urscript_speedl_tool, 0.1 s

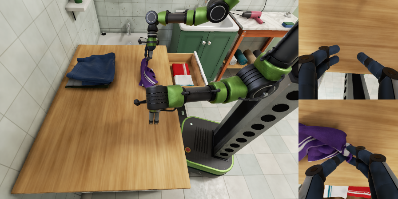R 11 627 856, -17 98 3, -22 -7 97, 0, tips 0 -10 145, 12 4 146, -12 3 146. L 38 612 386, 0 100 0, -1 0 100, 33, tips 0 26 146, 12 -25 147, -12 -25 147. Base. Camera 1564, 3 78 62, 100 -3 0

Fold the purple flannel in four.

speedl(in_tool([0.000, 0.000, 0.000, 0.00, 0.00, 0.00]), a=5) # right
rq_move(255) # right
set_thumb([0.000, 0.000, 0.000]) # right
set_index([0.000, 0.000, 0.000]) # right
set_middle([0.000, 0.000, 0.000]) # right
speedl(in_tool([-0.008, 0.069, -0.004, 0.00, 0.00, -0.11]), a=5) # left
rq_move(205) # left
set_thumb([0.000, 0.069, 0.018]) # left
set_index([0.000, -0.051, 0.010]) # left
set_middle([0.000, -0.041, 0.010]) # left
set_base([0.000, 0.000, 0.00])
